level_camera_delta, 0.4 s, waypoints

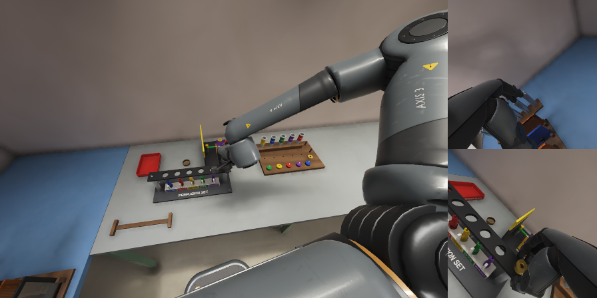R 5 507 366, 0 100 2, -35 -2 94, 33, tips 17 22 124, 26 72 125, 6 72 124, -13 41 67. L -664 364 27, 0 100 0, 100 0 7, 96, tips 17 13 122, 29 -106 123, 6 -107 125, -18 -107 121. Base. Head -17 48. Camera 651, 0 74 67, 100 0 0

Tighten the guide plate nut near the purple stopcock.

R499500501500501500497t500503500i500497500m500497500r500500499 L498501500500502501500 B500500500
